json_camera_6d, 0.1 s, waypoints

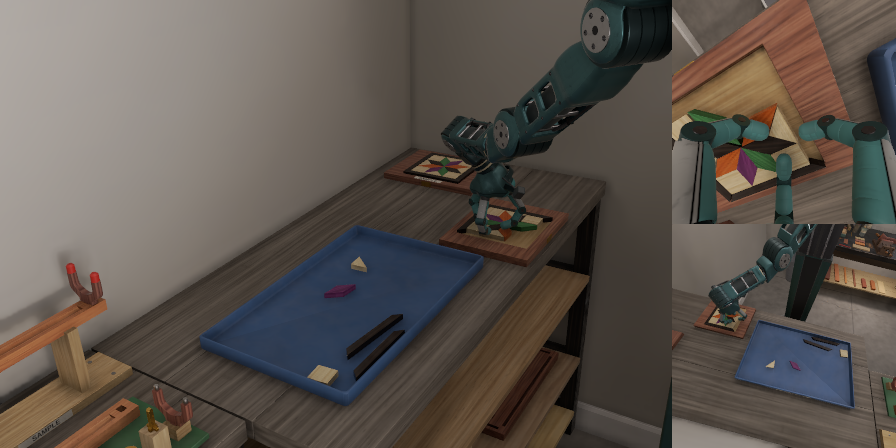R 357 13 1693, 8 91 40, -100 5 7, 38, tips 0 -27 137, 23 13 137, -24 14 137. Base. Camera 791, -5 -90 -43
{"arm": {"position": [0.357, 0.013, 1.693], "rotation": [-0.048, 0.407, -0.912, -0.996, 0.049, 0.075], "gripper": 0.038, "thumb": [0.000, -0.027, 0.137], "index": [0.023, 0.013, 0.137], "middle": [-0.024, 0.014, 0.137]}, "base": [0.000, 0.000, 0.000]}

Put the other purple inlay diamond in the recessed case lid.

{"arm": {"position": [0.263, 0.012, 1.685], "rotation": [0.339, 0.405, -0.849, -0.940, 0.126, -0.316], "gripper": 0.038, "thumb": [0.000, -0.028, 0.137], "index": [0.023, 0.014, 0.137], "middle": [-0.023, 0.014, 0.137]}, "base": [0.001, 0.000, 0.001]}
